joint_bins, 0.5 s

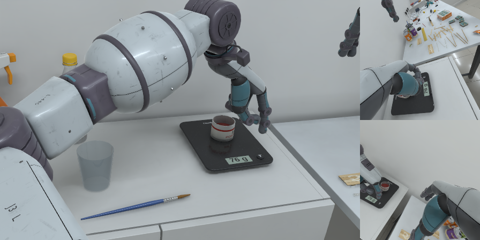R joints 105 60 -37 111 -114 98 -144, 733 -360 274, 0 0 -100, 100 0 0, 119, tips 21 -14 152, 30 130 154, 6 130 155. L joints 117 20 -70 87 83 -79 -6, 780 -102 114, -6 16 -99, -33 93 17, 0, tips 44 -96 118, 40 -136 150, 8 -50 80. Torso joints 288. Camera 37 273 579, 83 -28 -48, -29 -96 7

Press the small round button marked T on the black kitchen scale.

128 128 128 128 128 128 128 255 128 128 128 128 128 128 128 128 128 135 147 140 146 141 113 129 0 128 128 128 128 128 128 128 128 128 128
